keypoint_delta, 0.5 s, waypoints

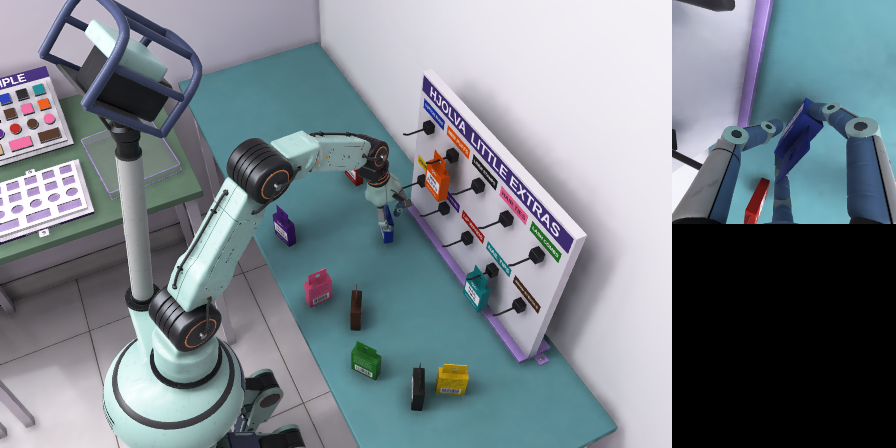R 119 1308 1136, 27 96 6, -94 28 -18, 46, tips 0 -10 147, 38 18 148, -38 18 148. Base. Camera 2231, -2 76 64, 100 2 0

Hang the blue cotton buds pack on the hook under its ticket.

R468489500476506424512497492i485498498m515498498 B500500500
